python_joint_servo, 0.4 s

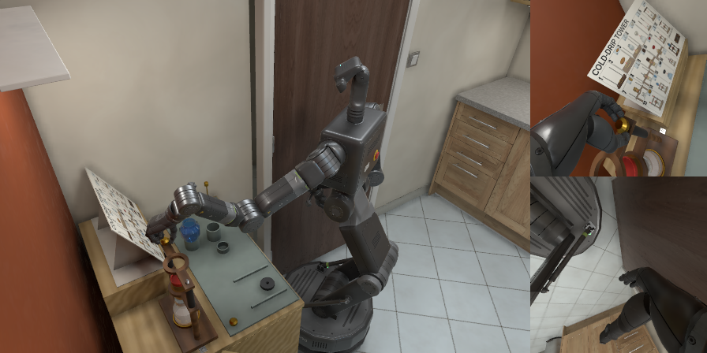R joints -15 8 -30 100 -16 -115 21, 91 -197 717, -81 -41 -42, 54 -26 -80, 96, tips 15 -12 123, 21 106 124, 4 106 125, -13 107 122, -28 104 102. L joints 45 42 51 80 9 -107 -35, 345 707 1113, 0 0 -100, -91 -42 0, 28, tips 16 -25 124, 23 -68 125, 6 -68 125, -9 -41 58, -22 -41 53. Torso joints 383. Base. Camera -422 1314 2055, 42 -68 -59, -85 -53 0
right.servo_j([-0.260, 0.146, -0.528, 1.748, -0.278, -2.007, 0.364])
right.gripper.move(0.096)
right.move_thumb(0.015, -0.012, 0.123)
right.move_index(0.021, 0.106, 0.124)
right.move_middle(0.004, 0.106, 0.125)
right.move_ring(-0.013, 0.107, 0.122)
right.move_little(-0.028, 0.104, 0.102)
left.servo_j([0.779, 0.737, 0.887, 1.394, 0.160, -1.866, -0.610])
left.gripper.move(0.028)
left.move_thumb(0.016, -0.025, 0.124)
left.move_index(0.023, -0.068, 0.125)
left.move_middle(0.006, -0.068, 0.125)
left.move_ring(-0.009, -0.041, 0.058)
left.move_little(-0.022, -0.041, 0.053)
torso.move(0.383)
base.move(0.000, 0.000, 0.000)

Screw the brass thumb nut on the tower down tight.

right.servo_j([-0.260, 0.144, -0.529, 1.747, -0.279, -2.008, 0.364])
left.servo_j([0.810, 0.594, 0.712, 1.494, -0.474, -1.799, 0.208])
left.gripper.move(0.027)
left.move_thumb(0.016, -0.026, 0.124)
left.move_index(0.024, -0.068, 0.125)
left.move_ring(-0.009, -0.041, 0.059)
left.move_little(-0.022, -0.040, 0.054)
